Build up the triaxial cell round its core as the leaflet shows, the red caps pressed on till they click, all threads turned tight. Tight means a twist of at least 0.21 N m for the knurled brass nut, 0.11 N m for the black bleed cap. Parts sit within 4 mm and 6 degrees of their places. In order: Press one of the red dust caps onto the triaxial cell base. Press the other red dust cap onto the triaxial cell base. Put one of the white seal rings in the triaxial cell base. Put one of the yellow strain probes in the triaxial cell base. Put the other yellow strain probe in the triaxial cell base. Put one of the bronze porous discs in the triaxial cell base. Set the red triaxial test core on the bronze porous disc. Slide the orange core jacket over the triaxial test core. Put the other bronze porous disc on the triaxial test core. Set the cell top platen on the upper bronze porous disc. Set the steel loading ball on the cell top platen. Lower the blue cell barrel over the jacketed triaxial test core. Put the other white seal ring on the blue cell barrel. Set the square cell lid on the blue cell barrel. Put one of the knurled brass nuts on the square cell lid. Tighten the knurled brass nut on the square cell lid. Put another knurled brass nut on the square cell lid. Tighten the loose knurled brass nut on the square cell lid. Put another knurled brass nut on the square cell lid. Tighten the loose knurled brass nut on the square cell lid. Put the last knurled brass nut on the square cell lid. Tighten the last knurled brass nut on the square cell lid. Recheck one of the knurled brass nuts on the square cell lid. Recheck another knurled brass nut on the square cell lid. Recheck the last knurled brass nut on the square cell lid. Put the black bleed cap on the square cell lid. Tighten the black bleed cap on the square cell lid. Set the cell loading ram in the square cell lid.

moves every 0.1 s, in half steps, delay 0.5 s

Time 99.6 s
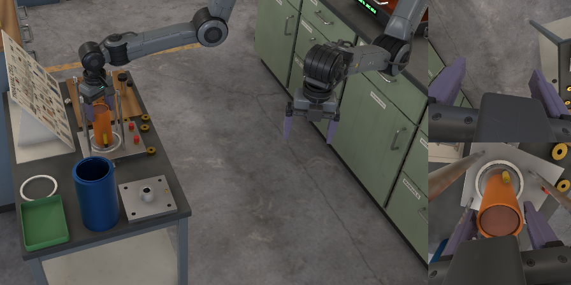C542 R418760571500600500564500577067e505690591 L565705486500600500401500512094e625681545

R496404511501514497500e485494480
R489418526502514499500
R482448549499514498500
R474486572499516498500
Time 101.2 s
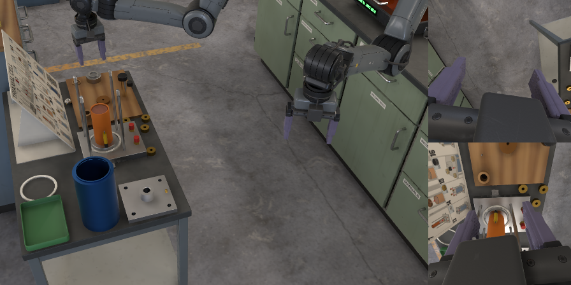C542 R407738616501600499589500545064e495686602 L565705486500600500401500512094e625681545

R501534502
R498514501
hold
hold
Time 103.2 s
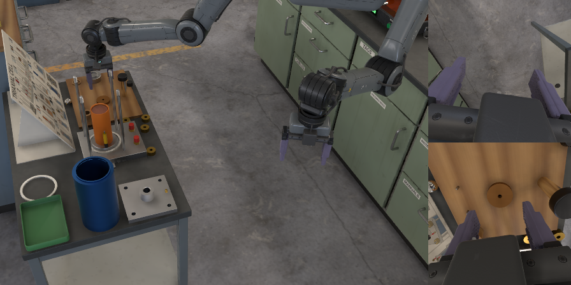C542 R407779632500600500594500535064e492703609 L565726486500600500401500512094e625701546

hold
R500502500
L500500500
R500512500
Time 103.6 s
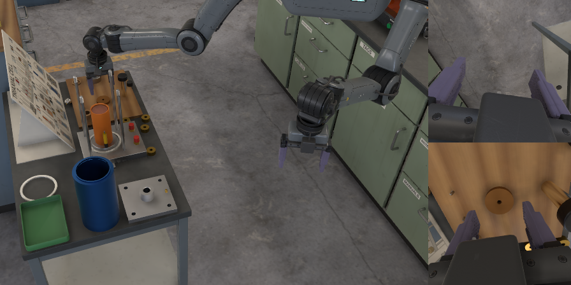C542 R407783632500600500594500535064e492709609 L565730486500600500401500512094e625706545

R500530500
R500538500502500499500
R500536500502500499476
R502530499
R500526500
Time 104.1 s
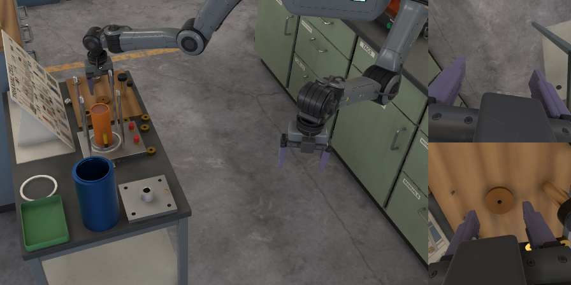C542 R407783632500600500594500535064e492708609 L565730486500600500401500512094e625706545

R500518500
hold
hold
hold
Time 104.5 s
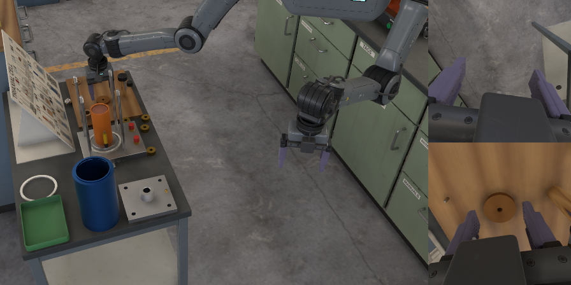C542 R407791632500600501594499535064e489707610 L565730486500600500401500512094e625706545

hold
hold
L500498500
R500490500e501490502 L500490500e500490500
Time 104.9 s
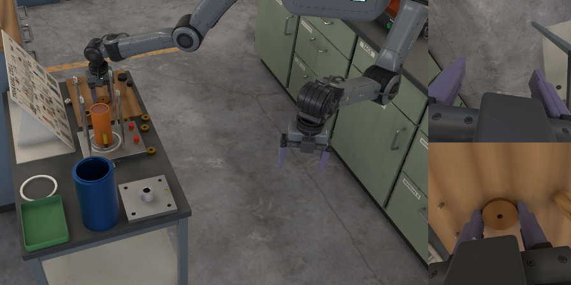C542 R407794632500600501594500535050e488706610 L565730486500600500401500512094e625706545

R500474500e501474502 L500474500e500474500
R498458501e502462499 L499460498e500462500
R499448498e504462498 L499450498e499458498
R499450498e504462498 L500452500e499458498
R500456500e502460499 L501456502e500460500
R500462500e498460501 L501462502e500460500
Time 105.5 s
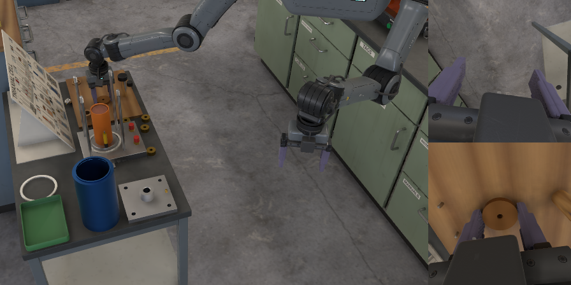C542 R407793632500600500594500535049e489705610 L565729486500600500401500512094e625705545

R500462500e500460500 L498464501e500460500
R500460500e500460500 L500462500e500460500
R500458500e500460500 L500460500e500460500
R500466500e496458502 L500466500e501460502
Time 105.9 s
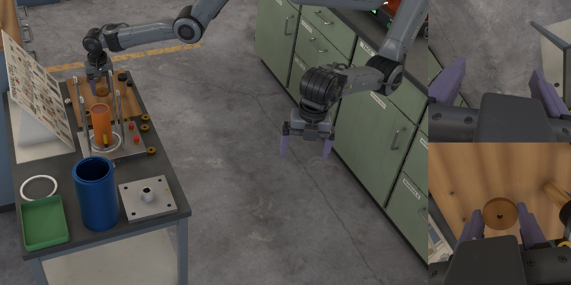C542 R407781632500600501594500535049e489695610 L565718485500600500401500512094e625694545

R500480500e493462503 L500480500e502468504
Re496482502 L500494500
hold
hold
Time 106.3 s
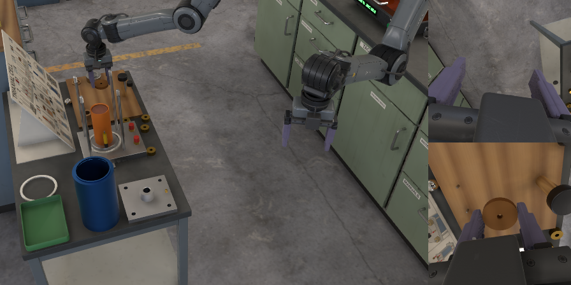C542 R407773632500600500594500535049e489686610 L565709486500600500401500512094e625685545

hold
R498498501
R498488501
R500464500
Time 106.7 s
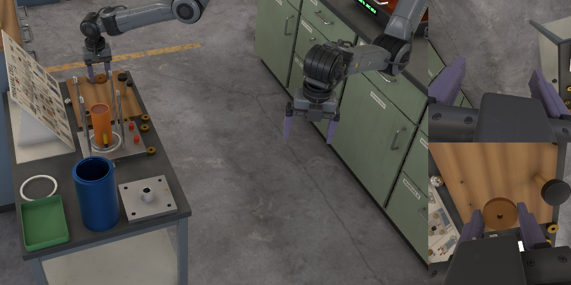C542 R407769632500600501594500535049e488681610 L565706486500600500401500512094e625681545

R499438492
R500416480
R499410461
R499418442
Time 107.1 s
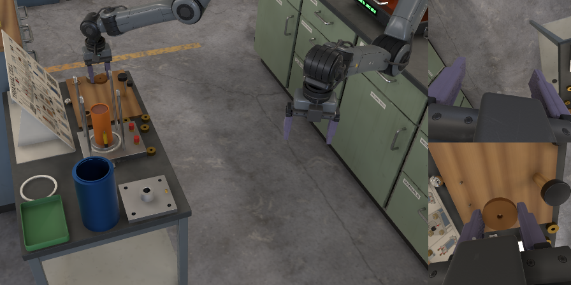C542 R407769632500600501594500535049e489682610 L565706486500600500401500512094e625681545

R499434422
R501450410
R504460403
R508462401
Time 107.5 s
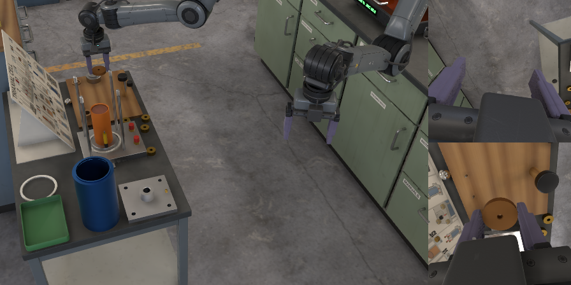C542 R407754629500600501594500535049e494685606 L565706486500600500401500512094e625681545

R512464401
R517466403
R523468405
R528472408
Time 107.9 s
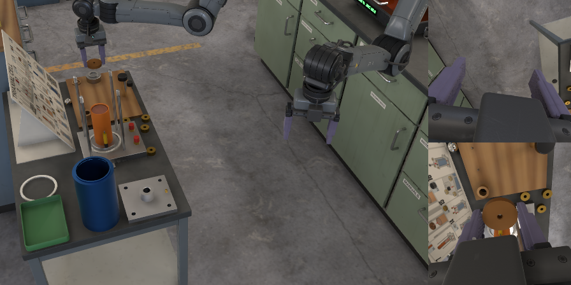C542 R407740611500600501594500535049e498687599 L565706486500600500401500512094e625681545

R528490414
R525522431
R517550454
R509572476
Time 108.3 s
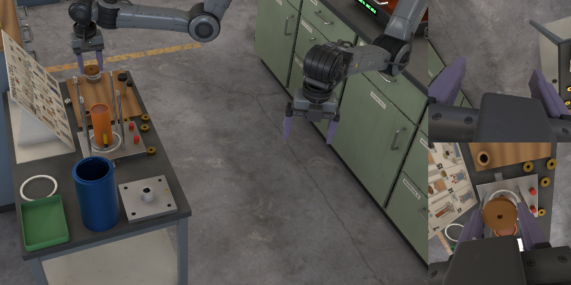C542 R410733592500600501594500535049e500688595 L565705486500600500401500512094e625681545

R503572492
R499556498
R500534500
R500514500
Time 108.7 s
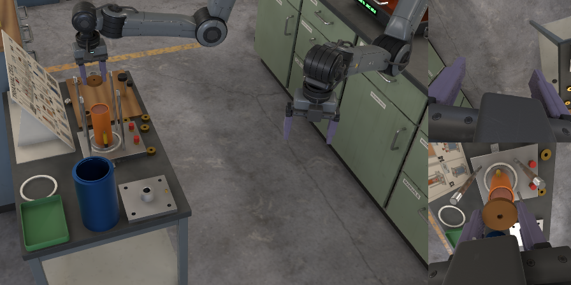C542 R416732574500600501594500535049e504690591 L565705485500600500401500512094e625681545

hold
hold
R499514503
R500526504
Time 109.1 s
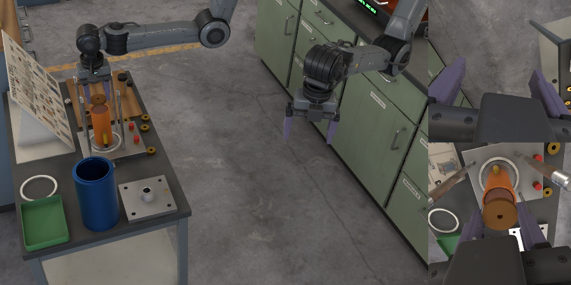C542 R418748571501600501594499535049e506690590 L565705486500600500401500512094e625681545

R501526502498500501500
R500518500
R500510500
hold
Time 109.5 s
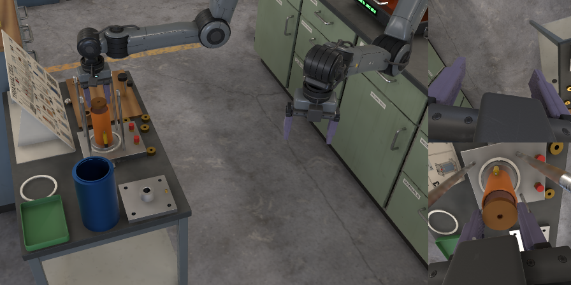C542 R417749571500600500594500535049e506690590 L565705486500600500401500512094e625681545

R500500500
hold
R500500500500500500510
R500500500500500500509
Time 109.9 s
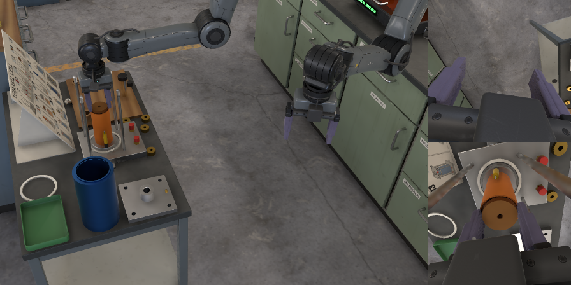C542 R418754571500600500594500535049e506690590 L565705486500600500401500512094e625681545

hold
hold
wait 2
R500496500
R500476500
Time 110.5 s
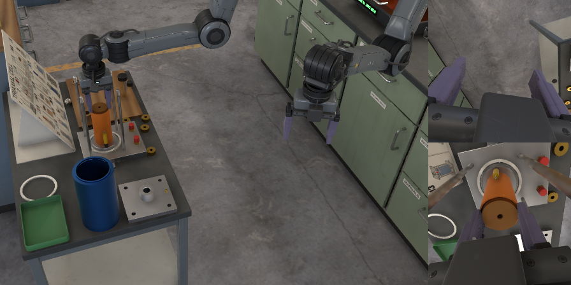C542 R418754571500600500594500535049e506690590 L565705486500600500401500512094e625681545

R500450500
R498424501
R498406505500502500504
R491404524500504500500e487496501
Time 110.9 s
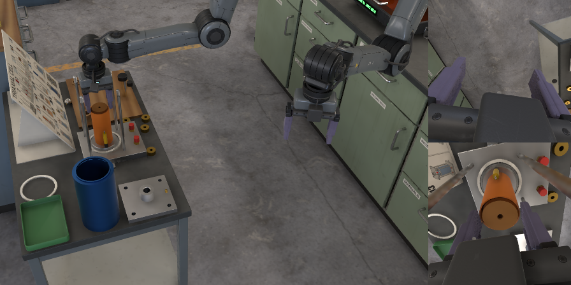C542 R418754571500600500594500535058e506690590 L565705486500600500401500512094e625681545

R484416544502504499508e478494501
R475438569501504497500e471492508
R470460587499506498512
R467476595500506500500
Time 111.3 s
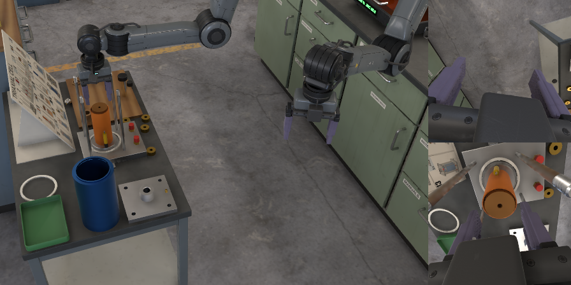C542 R418744571500600500594500535058e506690590 L565705486500600500401500512094e625681545

R468482598500504500504
R471484600500504500500
R473484599502506499500
R475486600502506499500
